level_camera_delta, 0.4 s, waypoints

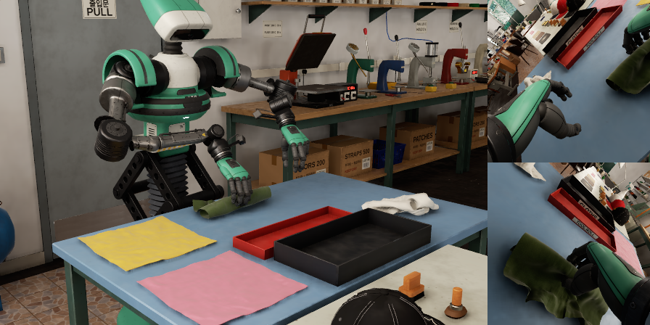R -17 526 1681, 2 100 -1, 65 -2 -76, 19, tips 16 32 123, 21 65 124, 4 66 124, -12 65 122, -28 66 109. L 156 455 1835, 0 100 -2, -44 1 90, 60, tips 15 -9 124, 24 -84 125, 6 -84 125, -10 -40 66, -21 -39 59. Base. Camera 555, 0 23 97, 100 1 0

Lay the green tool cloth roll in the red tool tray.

R515467482491500492484t501510497i499490498m500495500r500495500l500495500 L500500500500500500501t500500500i500500500m500500500r500499500l499500500
